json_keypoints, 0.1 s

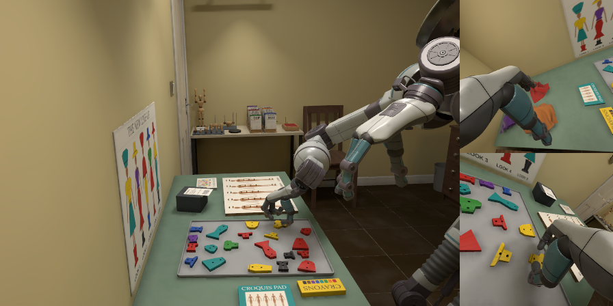R 596 -173 25, 1 -2 -100, 74 -68 2, 19, tips 24 31 134, 25 86 135, 9 54 93. L 498 416 403, 2 1 -100, -94 -35 -3, 119, tips 22 14 152, 30 -130 154, 6 -130 154. Base. Camera 783 1053 645, -1 -96 -26, -100 1 -2
{"right": {"points": [594.2, -170.9, 145.1, 581.5, -160.2, 24.6, 610.4, -186.7, 25.6], "thumb": [24.1, 30.5, 133.6], "index": [25.4, 85.9, 134.8], "middle": [8.9, 54.3, 92.7]}, "left": {"points": [495.5, 414.8, 522.5, 433.2, 391.9, 400.7, 563.5, 440.3, 404.4], "thumb": [21.6, 13.6, 151.9], "index": [29.9, -129.7, 153.6], "middle": [5.8, -130.2, 154.5]}, "base": [0.0, 0.0, 0.000]}

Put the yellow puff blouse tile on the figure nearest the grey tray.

{"right": {"points": [593.8, -170.8, 143.1, 581.1, -160.1, 22.6, 609.9, -186.5, 23.6], "thumb": [24.1, 30.2, 133.8], "index": [25.4, 85.9, 135.3], "middle": [8.9, 54.3, 92.4]}, "left": {"points": [495.5, 414.8, 522.5, 433.3, 391.9, 400.7, 563.5, 440.2, 404.3]}, "base": [-0.1, 0.1, 0.000]}
